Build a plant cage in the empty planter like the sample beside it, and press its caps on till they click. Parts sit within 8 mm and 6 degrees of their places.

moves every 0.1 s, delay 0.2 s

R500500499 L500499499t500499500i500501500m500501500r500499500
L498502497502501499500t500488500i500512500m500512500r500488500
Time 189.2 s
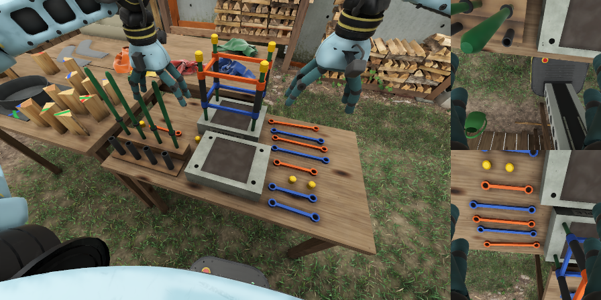C553 R554561334500600500402500520112t519434631i519566631m481566631r481434631e597519271 L457570350500600500598500480112t519566631i519434631m481434631r481566631e403528297

L493507495506502497500
R500499498 L486513492511503495500t500489500i500511500m500511500r500489500
R500499498 L479519489515504493500t500489500i500511500m500511500r500489500
L475524487518506491500t500489500i500511500m500511500r500489500
L475527486519506490500t500489500i500511500m500511500r500489500
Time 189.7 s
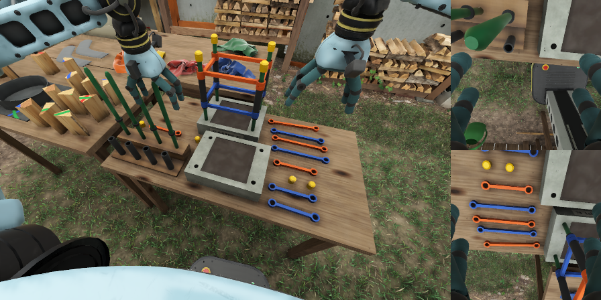C553 R554561334500600500402500520112t519434631i519566631m481566631r481434631e597519271 L453574349505599511597498477087t519551631i519448631m481448631r481552631e395532291

L479530485520507489500t500489500i500511500m500511500r500489500
L483532485520507489500t500489500i500511500m500511500r500489500
L488534485520507490500t500489500i500511500m500511500r500489500
L492535486520506490500t500488500i500511500m500511500r500488500
L495536486520506490500t500490500i500512500m500512500r500488500
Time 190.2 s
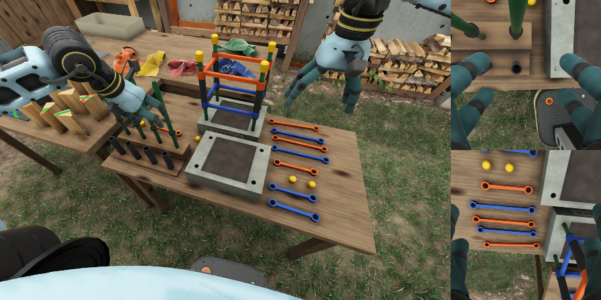C553 R554561334500600500402500520112t519434631i519566631m481566631r481434631e597519271 L445588344523589538593491465053t519533631i519464632m481464632r481536632e379548269

L497538485520506490500t500494500i500505500m500505500r500495500e494527444
L498538485520507490500t500497499i500506499m500506499r500494499e498524445
L499538486520507489500t500495498i500507498m500507498r500493498
L499536488521507489500t500489496i500517495m500517495r500483495
L498534490521506489500t500496500i500506499m500506499r500494499e503500474
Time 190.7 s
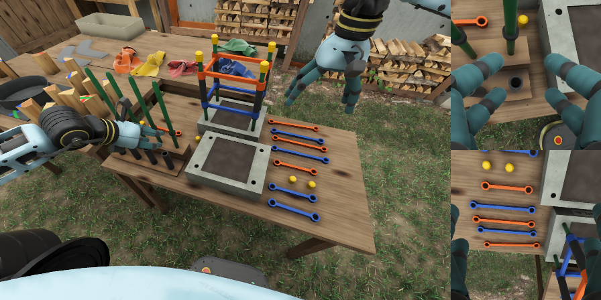C553 R554561334500600500402500520112t519434631i519566631m481566631r481434631e597519272 L443604339540569560588490453031t519523631i519475631m481475631r481525631e376560244

L498528495521506490500t500504501i500497501m500497501r500503501e500494489
L497521502520507490500t500507502
L497511512520507490500
L496502521520506490500i500498501m500498501e497489537
L496494527520506490500e499490545
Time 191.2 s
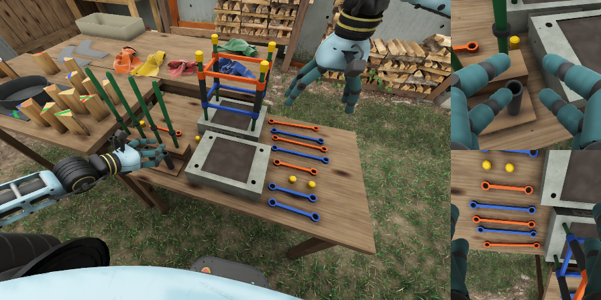C553 R554561334500600500402500520112t519434631i519566631m481566631r481434631e597519272 L443615339556541572581493442029t519523631i519478631m481478631r481522631e376558241

L496489529520506490500e501491546
L497488526517505492500e503496539
L498489519513503494500e503498529
L499492511508502496500
hold
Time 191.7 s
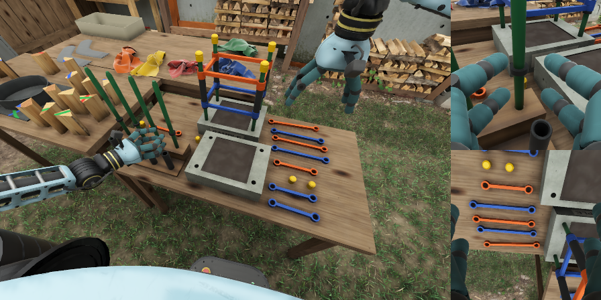C553 R554561334500600500402500520112t519434631i519566631m481566631r481434631e597519271 L441611351566512574575500434030t519523631i519477631m481477631r481523631e376555258

L501497501
hold
hold
hold
hold
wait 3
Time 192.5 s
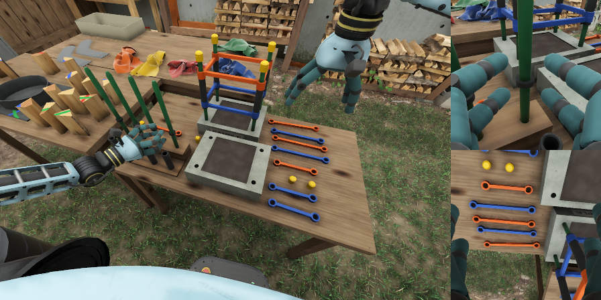C553 R554561334500600500402500520112t519434631i519566631m481566631r481434631e597519271 L441610352566509574575500433030t519523631i519477631m481477631r481523631e377555260

L506499505
L511500511
L516501517
L518502519t500496500i500505500m500505500r500496500
L517501517
L514501513t500496500i500505500m500505500r500496500
L508500507t500496500i500505500m500505500r500496500
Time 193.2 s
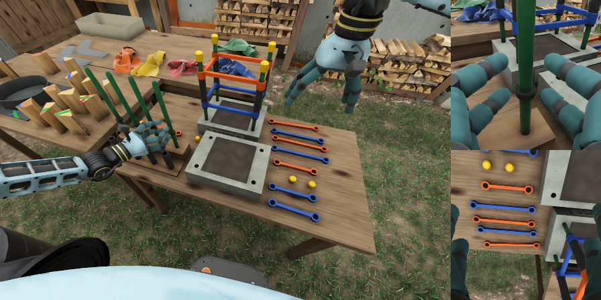C553 R554561334500600500402500520112t519434631i519566631m481566631r481434631e597519271 L447611359567509574574500433024t519520631i519480631m481480631r481521631e379555269

Lt500496500i500505500m500505500r500496500
Lt500496500i500505500m500505500r500496500
Lt500496500i500505500m500505500r500496500
Lt500496500i500505500m500502500r500496500
L501497499t500499500i500503499m500503499r500498500
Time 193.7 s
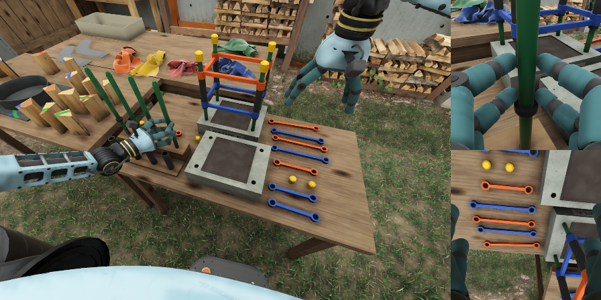C553 R554561334500600500402500520112t519434631i519566631m481566631r481434631e597519271 L449611361566509574575500433014t519516631i519486631m481486631r481516631e380556272

L501488499t500495498i500509496m500510496r500492497
L501475499t500491496i500515493m500516493r500487494
L501461499t500489495i500516492m500517492r500484493
L505452499t500490496r500485494
L521453499500503500500
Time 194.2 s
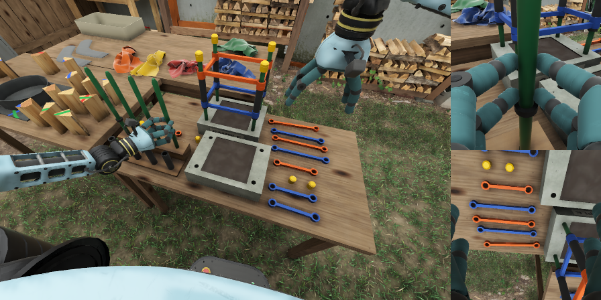C553 R554561334500600500402500520112t519434631i519566631m481566631r481434631e597519271 L449606361566510574575500433010t519514631i519488631m481487631r481514631e379555267

L539459499500506500500i500515493m500516493
L554469499500508500500
L562477498500509500500
L566484497500509499500
L568490496501509499500
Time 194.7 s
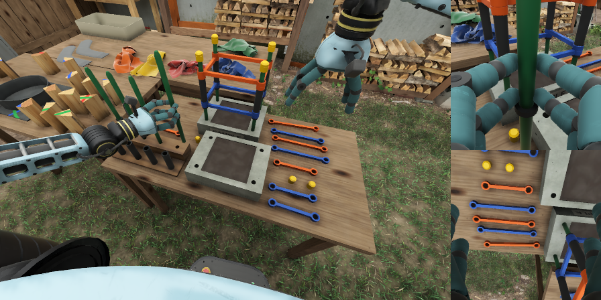C553 R554561334500600500402500520112t519434631i519566631m481566631r481434631e597519272 L463589361571510570570500429010t519514631i519488631m481488631r481514631e379553270

L569496495501509500500
L569500495500508500500
L569503495500508500500
L569504495500508500500
L569504495500508500500
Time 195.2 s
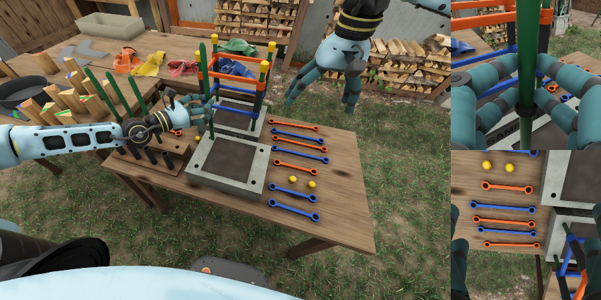C553 R554561334500600500402500520112t519434631i519566631m481566631r481434631e597519271 L495586360580510559559500419010t519514631i519488631m481488631r481514631e390553290

L568504496500508500500
L564508495500507500500
L558512495500507500500
L545513495500505500500
L530511496501504500500
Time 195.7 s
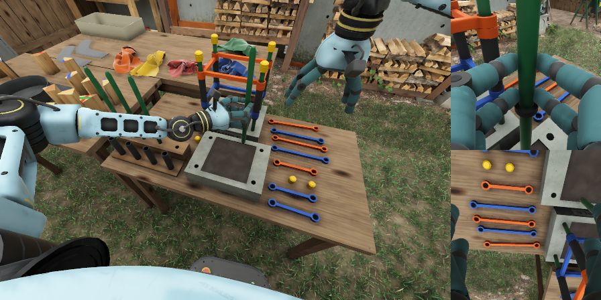C553 R554561334500600500402500520112t519434631i519566631m481566631r481434631e597519271 L522589358586510549550499413010t519514631i519488631m481488631r481514631e410555306

L516507497
hold
hold
hold
hold
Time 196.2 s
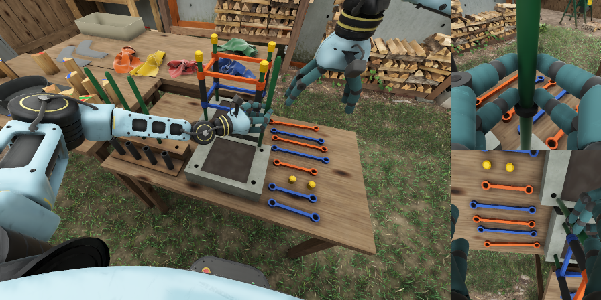C553 R554561334500600500402500520112t519434631i519566631m481566631r481434631e597519271 L532593357589509545546500411010t519514631i519488631m481488631r481514631e416558309

hold
hold
L499500499
hold
L499499499
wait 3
L504500496499500501500
L508501493
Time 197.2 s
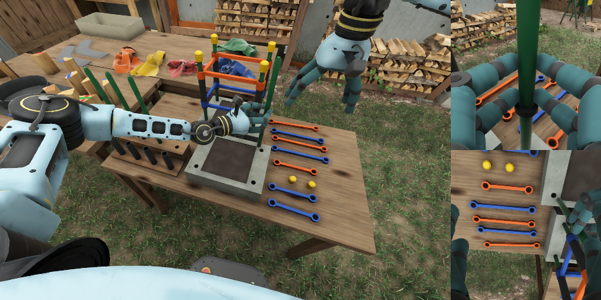C553 R554561334500600500402500520112t519434631i519566631m481566631r481434631e597519271 L532593357589509545546500411010t519514631i519488631m481488631r481514631e416558309

L510502491499500502500
L509502492499500502500
L506504494
L503506496
L501507498
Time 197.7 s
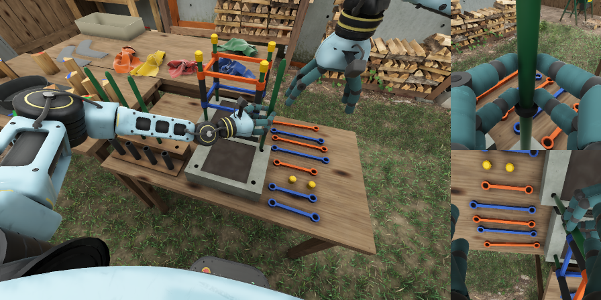C553 R554561334500600500402500520112t519434631i519566631m481566631r481434631e597519271 L535594355588512545546500411010t519514631i519488631m481488631r481514631e419556311

L500507499
hold
hold
L499500499
hold
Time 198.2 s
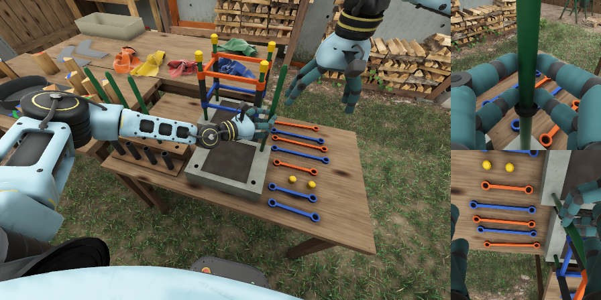C553 R554561334500600500402500520112t519434631i519566631m481566631r481434631e597519271 L536597354588512545546500411010t519514631i519488631m481488631r481514631e420558311

hold
L500509499e504504501
L500519499i500514494m500515493r500485493
L500528498
L500530498
L500526498
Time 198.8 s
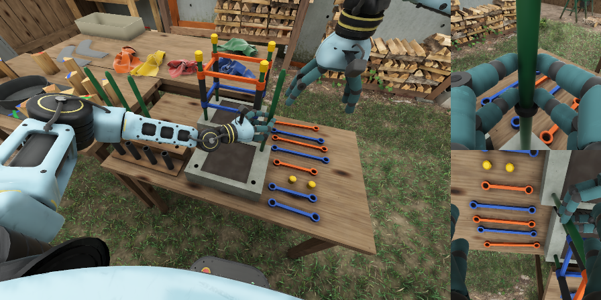C553 R554561334500600500402500520112t519434631i519566631m481566631r481434631e597519271 L536602355588512545546499411010t519514630i519488631m481488631r481514630e421561311

L499519499
L499511499
hold
hold
hold
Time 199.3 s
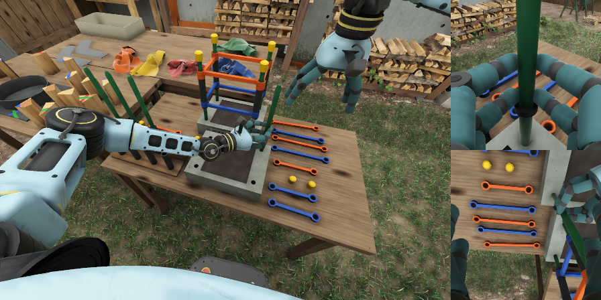C553 R554561334500600500402500520112t519434631i519566631m481566631r481434631e597519271 L536610354588512545546499411010t519514630i519488631m481487631r481514630e423566310

R510497495504500499500 Lt500493497i500511495m500512495r500489495
R522494490508500497500 L497499498t500498499i500504499m500504499r500496499
R539489484514500495500 L489497493t500501500i500499500m500499500r500501500
R551486480518500493500 L479496488t500503500i500497500m500497500r500503500
R558484478520500492500 L464495484500498500500t500504500i500495500m500495500r500505500
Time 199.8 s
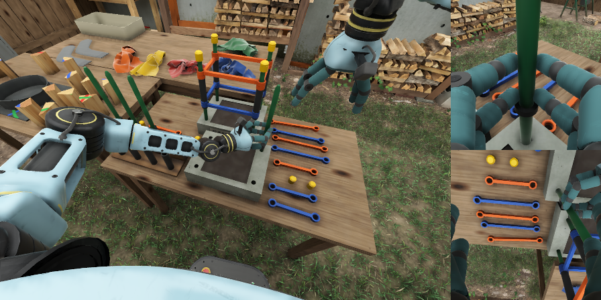C553 R561559331503600508402501520112t519434631i519566631m481566631r481434631e603518265 L534610354588512545546499411012t519515631i519487631m481487631r481515631e421566310

R560484477521500492500 L451495482500496500500t500507500i500491500m500491500r500507500
R558484477520500492500 L441497484501493499500
R554486479519500492500 L436499488501490499500r500504500e454492471
R543489484515501494500 L435500491501489499500
R531492489510501495500 L434501493501489499500
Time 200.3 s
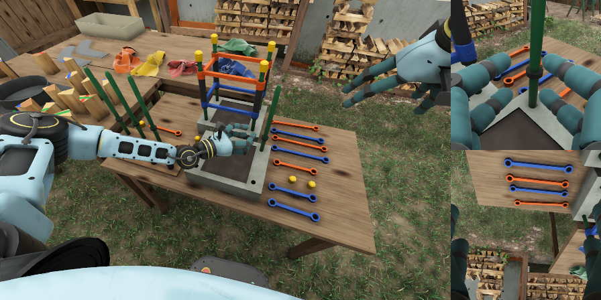C553 R587553323513591539402505521112t519434631i519566631m481566631r481434631e621525242 L513609348585512552552500415028t519522631i519478631m481478631r481522631e403563301

R517495493505500497500 L434502493500490499500m500499500
R506498497502500498500 L433502493500490499500
L433502493501491499500
L434502493501490500500
L437502493501490500500
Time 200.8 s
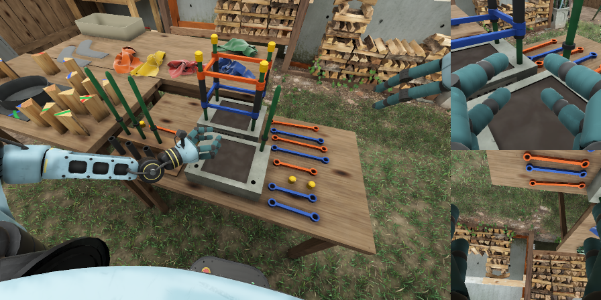C553 R595551321517587547403507522112t519434631i519566631m481566631r481434631e624530234 L482610345575511566566500425029t519523631i519477631m481477631r481523631e386560283

L443501493501491500500
L455501494501493499500
L468500496500495499500
L482500498
L492500499500498500500
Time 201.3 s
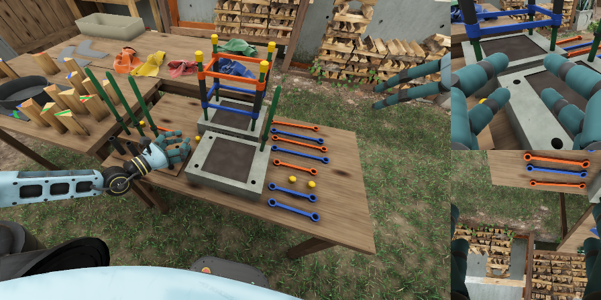C553 R595551321517587547403508522112t519434631i519566631m481566631r481434631e624530235 L462610343567510573574500433029t519523631i519477631m481477631r481523631e378556267

hold
hold
hold
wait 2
R500499498
hold
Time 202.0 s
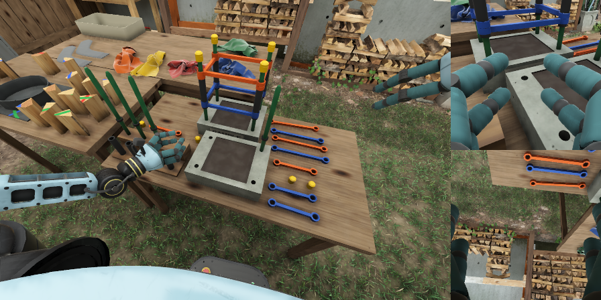C553 R595551321517587547403508522112t519434631i519566631m481566631r481434631e624530235 L460610343566510575575500434029t519523631i519477631m481477631r481523631e378556266

hold
R500499498
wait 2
B503501505
B513503518
L500500500 B526507536
B537510551
B542512559
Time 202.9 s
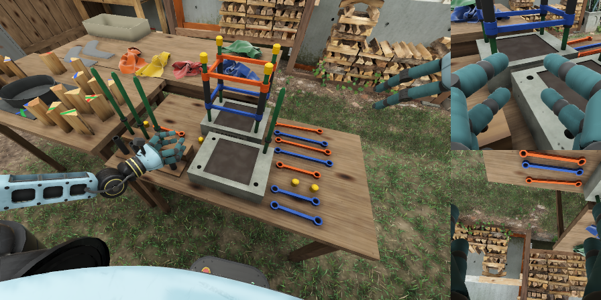C552 R595550321517586547403507522112t519434631i519566631m481566631r481434631e624530232 L460610344566510575575500434029t519523631i519477631m481477631r481523631e378556268

B542513559
B537511551
R499497495501500500500 B527508538
B513504520
R502498494
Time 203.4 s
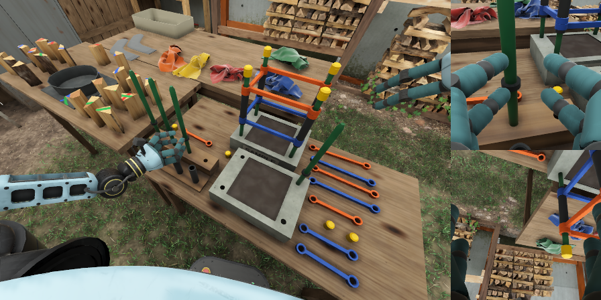C553 R595551320518587546403508522112t519434631i519566631m481566631r481434631e625530232 L460611342566510574575500434029t519523631i519477631m481477631r481523631e378555263

hold
hold
hold
hold
hold
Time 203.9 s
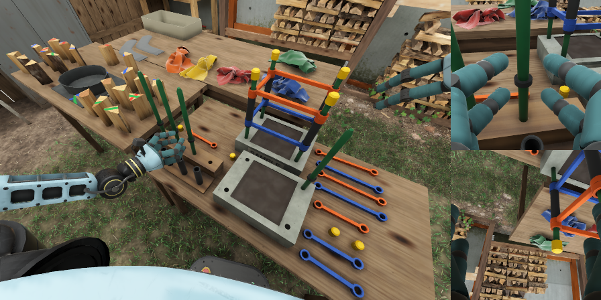C553 R595551321517586547403507522112t519434631i519566631m481566631r481434631e624530235 L460610343566510575575500434029t519523631i519477631m481477631r481523631e378556266

hold
hold
hold
hold
L505501506
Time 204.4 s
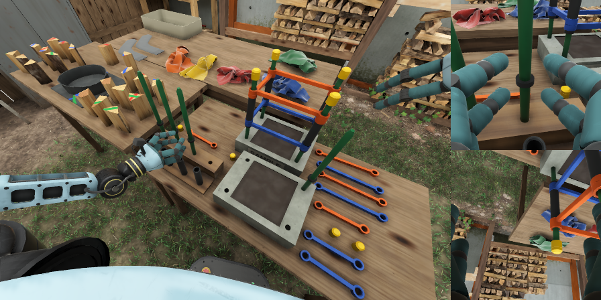C553 R595551321517586547403507522112t519434631i519566631m481566631r481434631e624530234 L460610343566510575575500434029t519523631i519477631m481477631r481523631e378556266

L510501513
L516502518
L518502520t500496500i500505500m500505500r500496500
L517502518
L513501514t500496500i500505500m500505500r500496500
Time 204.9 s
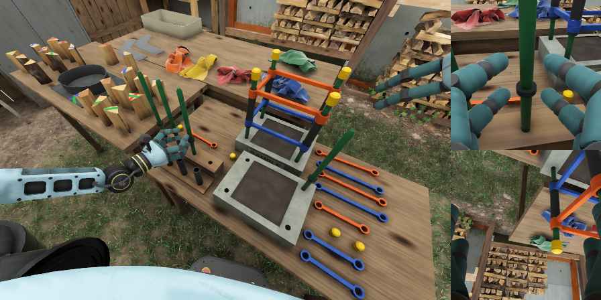C553 R595551321517586547403507522112t519434631i519566631m481566631r481434631e624530234 L464611349566510574575500434028t519522631i519478631m481478631r481522631e380558272

L507500508t500496500i500505500m500505500r500496500
Lt500496500i500505500m500505500r500496500
Lt500496500i500505500m500505500r500496500
Lt500496500i500505500m500505500r500496500
Lt500498500i500504500m500505500r500496500
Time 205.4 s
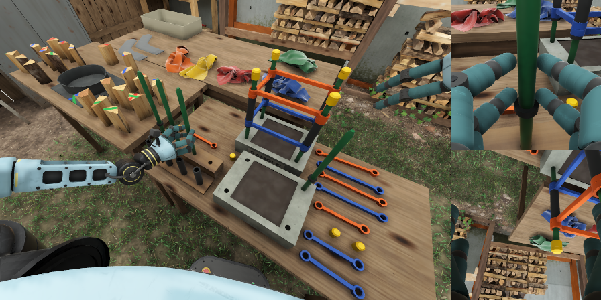C553 R595551321517586547403507522112t519434631i519566631m481566631r481434631e624530234 L468611353566510575575500434014t519516631i519486631m481485631r481516631e382559277

L500498499i500504498m500504498r500497499
L500490499t500495498i500510496m500510496r500491497
L500479499t500491496i500515493m500515493r500485494
L500466499t500490496i500515493m500515493r500484493
L502458499
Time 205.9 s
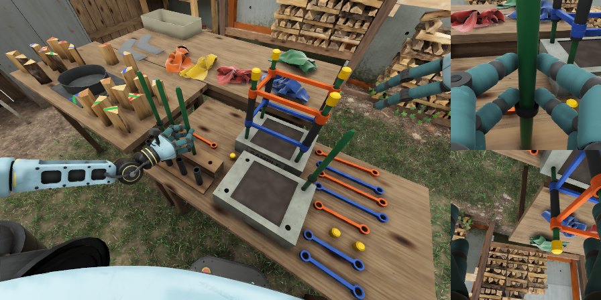C553 R595551321517587547403507522112t519434631i519566631m481566631r481434631e624530234 L468609353566510575575500434010t519514631i519488631m481488631r481515631e381558275

L512458498501503500500
L525463497501506500500
L540474495500509499500
L551485494500511499500
L558492493500512500500e520502540
